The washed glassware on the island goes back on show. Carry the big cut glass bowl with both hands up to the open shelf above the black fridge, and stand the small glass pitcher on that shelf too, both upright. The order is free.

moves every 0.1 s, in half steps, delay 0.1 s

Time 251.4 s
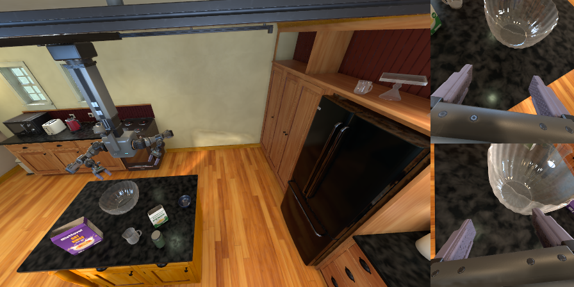C536 R205787511572561467492460409094e093781540 L321767535459567439417500556094e342749648

hold
E508493
E530475
E561449
E593422
E620399
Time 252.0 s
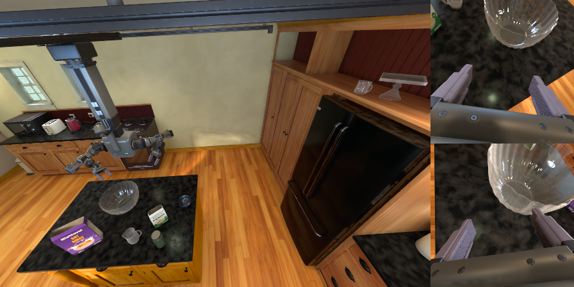C536 R205787511572561467492460409094e093781540 L321767535459567439417500556094e342749648

E638384
E645379
E639384
E622398
E595420
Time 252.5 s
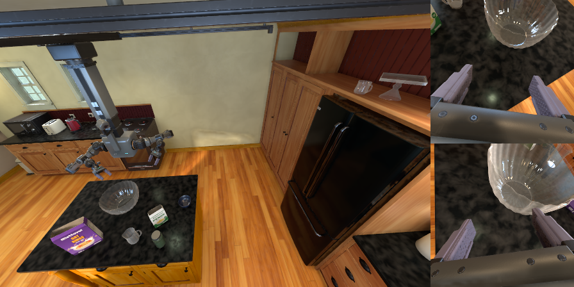C536 R205787511572561467492460409094e093781540 L321767535459567439417500556094e342749648

E561449
hold
hold
hold
hold
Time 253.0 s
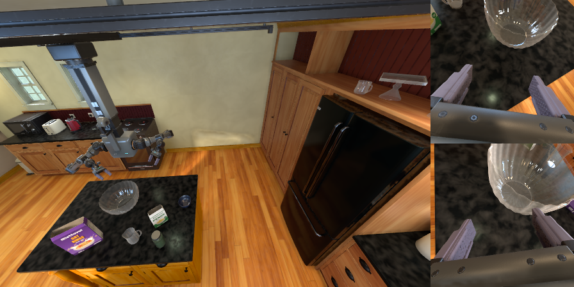C536 R205787511572561467492460409094e093781540 L321767535459567439417500556094e342749648

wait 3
R500496500 L500496500
R500488500e500488500 L500488500e500488500
R500476500e500476502 L500476500e500474500
R500466500e500466502 L500466500e500464500
R500460500e500458500 L500460500e500458500
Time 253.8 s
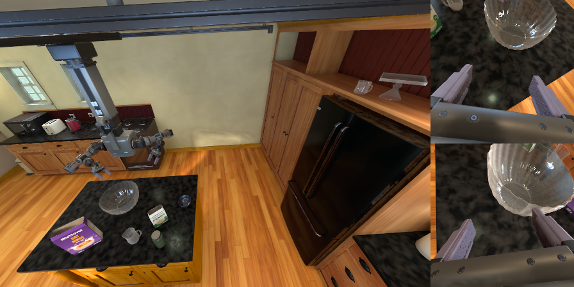C536 R205782511572561467492460409094e093776540 L321761535459567439417500556094e342744648

R500450500e502452496 L500452500e502456498
R500446500e502448494 L500446500e502454496
R500452500e502454496 L500452500e500456498
R500458500e500460498 L500458500e500458500
R500462500e500462500 L500462500e500462500
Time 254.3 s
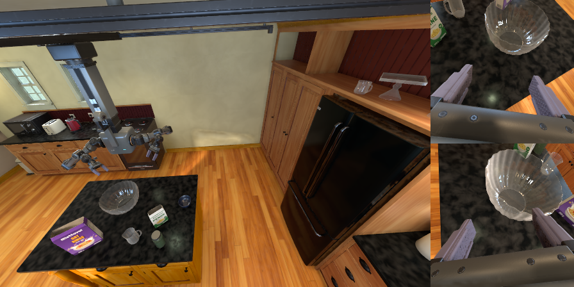C536 R205767511572561467492460409094e093763539 L321747535459567439417500556094e342732648

R500466500e500464502 L500464500e500464500
R500464500e500462500 L500462500e500462500
R500464500e500464502 L500466500e500464500
R500460500e500460500 L500462500e500462500
R500460500e500460500 L500462500e500460500
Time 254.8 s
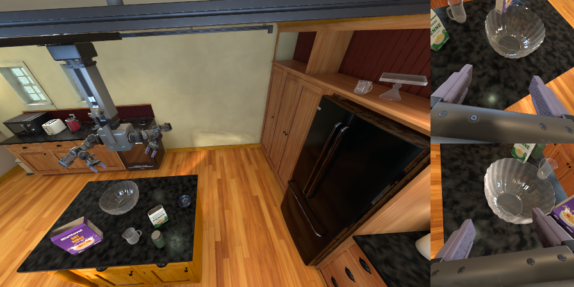C536 R205758511572561467492460409094e093753539 L321738535459567439417500556094e342722648

R500462500e500462500 L500462500e500460500
R500462500e500462500 L500462500e500462500
R500462500e500462500 L500462500e500462500
R500464500e500464502 L500462500e500462500
R500462500e500462500 L500462500e500460500
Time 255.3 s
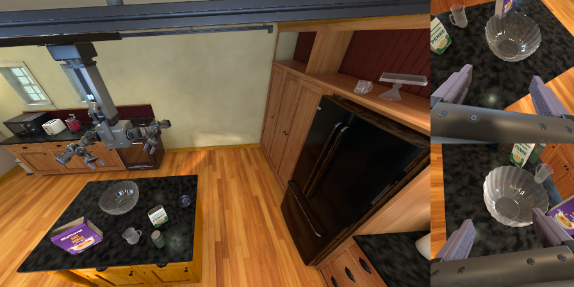C536 R205747511572561467492460409094e093742539 L321727535459567439417500556094e342711648

R502462500e500462500 L500462500e500462500
R500462500e500462502 L500462500e500462500
R500466500e498464506 L500466500e498460502
R500476500e496472506 L500476500e496466504
R500488500e498486504 L500488500e498482502
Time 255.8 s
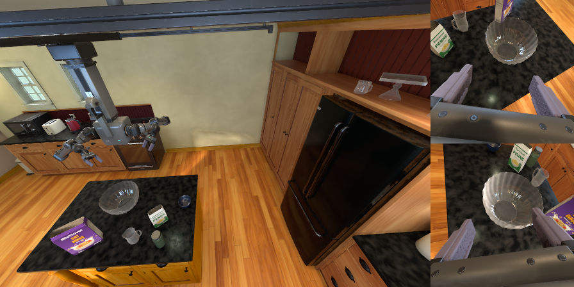C536 R205738511572561467492460409094e093732540 L321717535459567439417500556094e342700648

hold
hold
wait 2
R500500500
E494502
E477508
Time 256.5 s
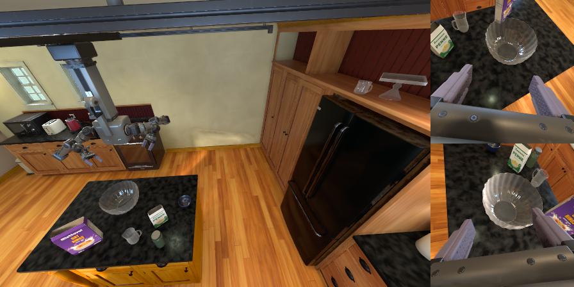C536 R205737511572561467492460409094e093732540 L321717535459567439417500556094e342700648

E451518
E421529
E393539
E369547
E351554
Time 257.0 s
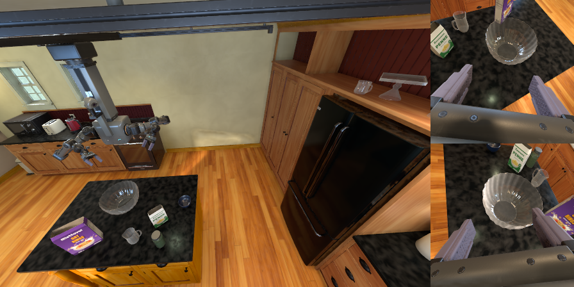C536 R205737511572561467492460409094e093732540 L321717535459567439417500556094e342700648

E340558
E337559
E341558
E352554
E371547
